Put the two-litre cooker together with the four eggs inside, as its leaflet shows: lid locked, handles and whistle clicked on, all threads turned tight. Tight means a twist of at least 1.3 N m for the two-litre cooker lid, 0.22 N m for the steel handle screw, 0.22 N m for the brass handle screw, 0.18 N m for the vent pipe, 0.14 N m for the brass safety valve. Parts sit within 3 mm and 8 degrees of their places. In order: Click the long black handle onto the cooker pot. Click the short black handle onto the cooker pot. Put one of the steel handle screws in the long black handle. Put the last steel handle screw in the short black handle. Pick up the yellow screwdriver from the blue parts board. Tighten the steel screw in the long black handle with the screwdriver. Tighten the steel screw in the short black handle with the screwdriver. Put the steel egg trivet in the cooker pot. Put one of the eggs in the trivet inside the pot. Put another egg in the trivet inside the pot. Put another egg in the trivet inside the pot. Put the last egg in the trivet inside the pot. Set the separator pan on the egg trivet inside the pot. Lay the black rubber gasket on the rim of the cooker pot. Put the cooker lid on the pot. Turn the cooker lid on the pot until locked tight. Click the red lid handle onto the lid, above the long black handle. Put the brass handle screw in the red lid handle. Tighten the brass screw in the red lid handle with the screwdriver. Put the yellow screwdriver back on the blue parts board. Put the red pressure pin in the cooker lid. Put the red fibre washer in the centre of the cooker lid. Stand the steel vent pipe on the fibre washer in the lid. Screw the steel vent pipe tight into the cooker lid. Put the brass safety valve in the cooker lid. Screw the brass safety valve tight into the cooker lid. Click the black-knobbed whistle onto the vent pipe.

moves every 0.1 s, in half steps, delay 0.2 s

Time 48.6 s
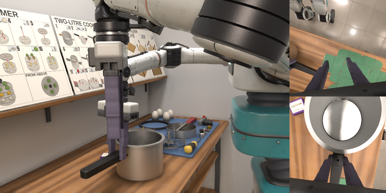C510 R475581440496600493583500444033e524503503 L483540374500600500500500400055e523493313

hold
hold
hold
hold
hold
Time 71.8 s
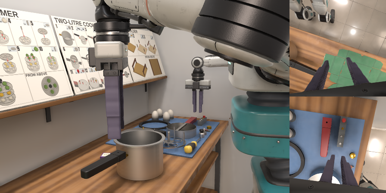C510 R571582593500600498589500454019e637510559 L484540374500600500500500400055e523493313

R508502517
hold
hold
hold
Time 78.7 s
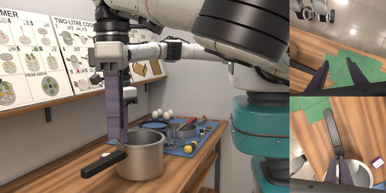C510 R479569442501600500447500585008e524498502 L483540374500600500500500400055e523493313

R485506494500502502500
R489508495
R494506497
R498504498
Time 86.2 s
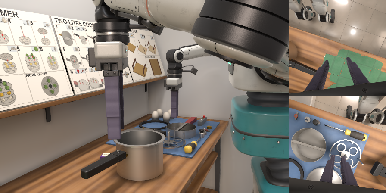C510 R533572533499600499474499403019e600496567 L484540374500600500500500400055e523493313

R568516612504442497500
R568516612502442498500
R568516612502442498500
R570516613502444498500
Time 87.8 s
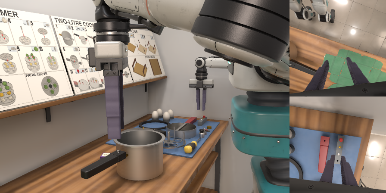C510 R578582606500600499589500455019e635516559 L483540374500600500500500400055e523493313

R502518500502500500500
R502530498
R503538495
R503540495500502500500
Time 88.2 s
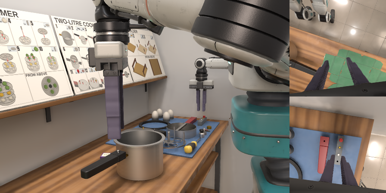C510 R578584606500600500589500455019e636516558 L483540374500600500500500400055e523493313

R502538498
R500530500
R500522500
R500516500e498506500
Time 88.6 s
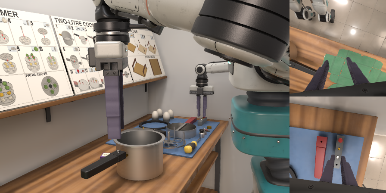C510 R578592606500600500589500454019e636516558 L483540374500600500500500400055e523493313

R500510500
hold
hold
R500500500502500500481
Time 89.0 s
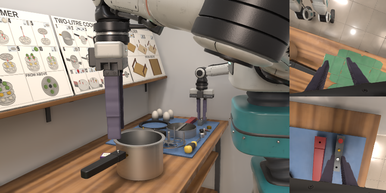C510 R578596606500600500589500454019e636516559 L483540374500600500500500400055e523493313

hold
R500500500500500500500
hold
hold
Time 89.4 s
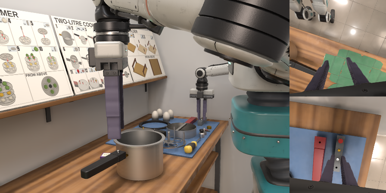C510 R578596606500600501589500454019e636516558 L483540374500600500500500400055e523493313

hold
hold
hold
R500490500
R500478500
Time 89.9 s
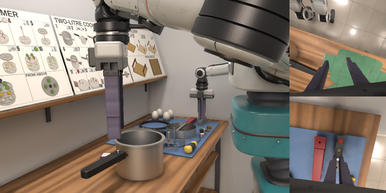C510 R578596606500600501589500454008e636516558 L483540374500600500500500400055e523493313

R500464498
R497454492500496500500
R487452476500484498500
R474456455500470498500
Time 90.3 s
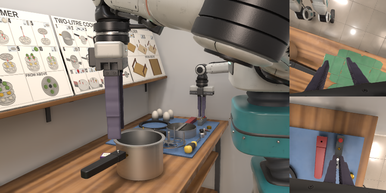C510 R578590605500600501589500454008e637516558 L483540374500600500500500400055e523493313

R458466431498454498500e498504500
R447476412498442498500e494504503
R440480401498434500500e487494508
R439480393498430500500e478486513
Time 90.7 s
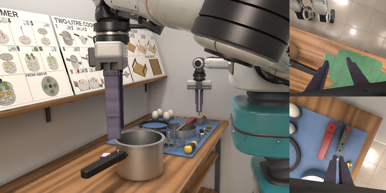C510 R571582594501600501598499480008e637516558 L483540374500600500500500400055e523493313

R437480392498428500500e468484517
R437482392498428498500e457480522
R435480394496428501500
R437482392496428501500
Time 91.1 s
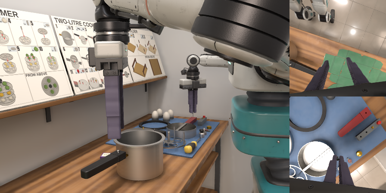C510 R558577571501600502595499532008e633514560 L483540374500600500500500400055e523493313

R435480392498430500500
R435480392498430498500
R435480394498428498500
R435482392496428501500
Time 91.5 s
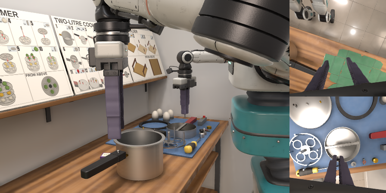C510 R544573548501600502565498576008e619506566 L484540374500600500500500400055e523493313

R435480392496430501500e388446495
R435480392498430500500e380446482
R435480394498428500500e381450470
R435482394498428500500
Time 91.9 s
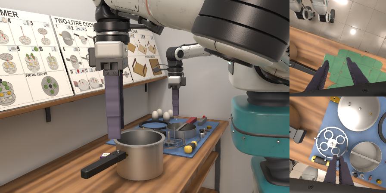C510 R530569525501600502516498599008e594495567 L484540374500600500500500400055e523493313

R435484396496432501500
R440490401496436501500
R453504422498448500500
R466516444498464500500e444498463
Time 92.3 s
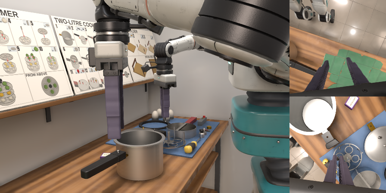C510 R517565502501600501464499593008e568486558 L483540374500600500500500400055e523493313

R479522469498480502500
R490522489498492502500
R498514498
hold
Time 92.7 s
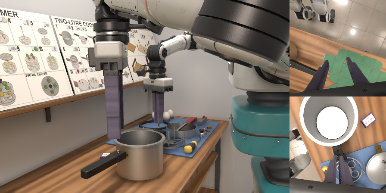C510 R511568492501600501443500582008e555486550 L483540374500600500500500400055e523493313

hold
hold
R495498495
R491498491
R488502489
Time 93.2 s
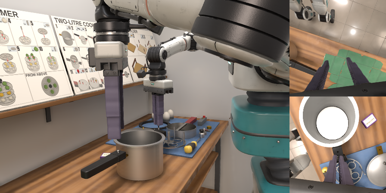C510 R510570492500600500443500582008e554487550 L483540374500600500500500400055e523493313

R486504490
R491506491
R495506495
hold
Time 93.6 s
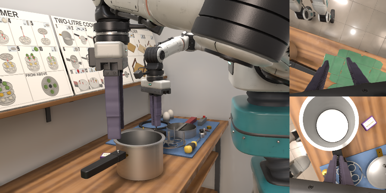C510 R508570489501600501443500582008e552487548 L483540374500600500500500400055e523493313

hold
hold
R500502500
R500504500500498500500
R500506502
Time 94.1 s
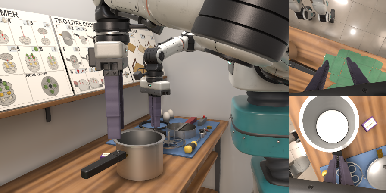C510 R507571489500600501443500582008e551487548 L483540374500600500500500400055e523493313

R500508502
R500510500498500502500
R500512500
R502512500500500500500
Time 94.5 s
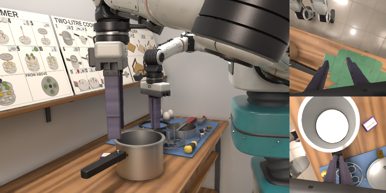C510 R507572489500600500442500582008e551488548 L483540374500600500500500400055e523493313

R500512500
R500510500
R500510500
R500510500
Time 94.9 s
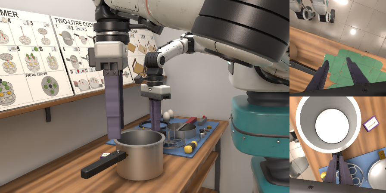C510 R508575489500600500442500582008e551490548 L483540374500600500500500400055e523493313

R500508500
hold
hold
R500504500500548500500e500492498
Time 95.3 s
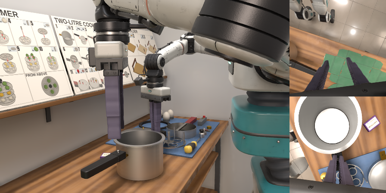C510 R508576489500600500442500582008e551490548 L484540374500600500500500400055e523493313

R500504500500598500500
R500504500500616500500e497492494
R500504500500616500500
R500504500500616500500e500492498
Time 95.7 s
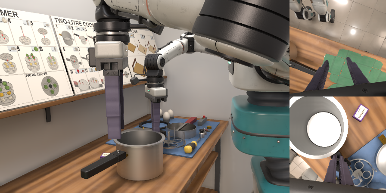C510 R508576489500600500485500599008e550489548 L484540374500600500500500400055e523493313

R500504500500616500500
R500504498500618500500e500492498
R500504498500618500500
R500504498500616500500e500492498
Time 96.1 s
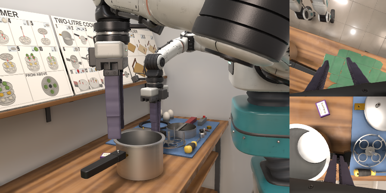C510 R508576489500600500565500576008e550488547 L484540374500600500500500400055e523493313

R500504498498616502500
R500504498498618502500e499488494
R498504498498618500500
R498504498500616500500e497486492
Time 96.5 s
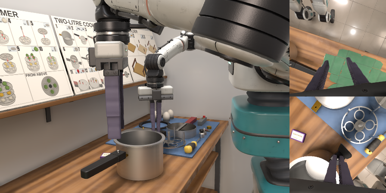C510 R508576489499600500600501498008e551486547 L484540374500600500500500400055e523493313

R498504498500616500500
R498504498498618500500e497490492
R498504498498618500500
R498504498498616500500e499488494
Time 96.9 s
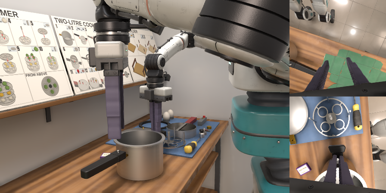C510 R508576489500600501563501422008e550483545 L484540374500600500500500400055e523493313

R498504498498616500500
R498504498500618502500
R498504500500618502500e499484492
R498504500498616500500
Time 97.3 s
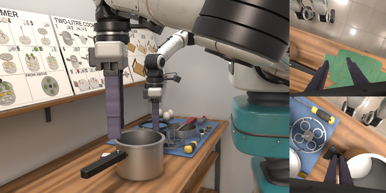C510 R508576489500600500481500402008e550480544 L484540374500600500500500400055e523493313

R498504500498616500500e499484490
R498504500500618502500
R498504500500618502500e498482488
R498504500498616500500
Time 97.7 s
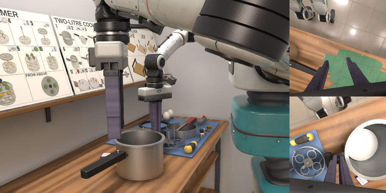C510 R508576489500600500412500452008e550477542 L484540374500600500500500400055e523493313

R498504500498608500511e500482488
R498504500500568500500
R498504500500526500500
hold
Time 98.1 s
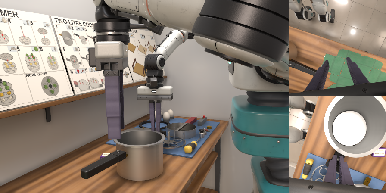C510 R508576489500600500404500530008e550473540 L484540374500600500500500400055e523493313

hold
hold
hold
hold
R500490500
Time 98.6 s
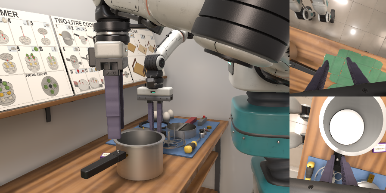C510 R507577489500600500406500535019e550473540 L483540374500600500500500400055e523493313

R502478502500498500500
R507466505502488500500
R511460509502474500500
R523466517500452500500
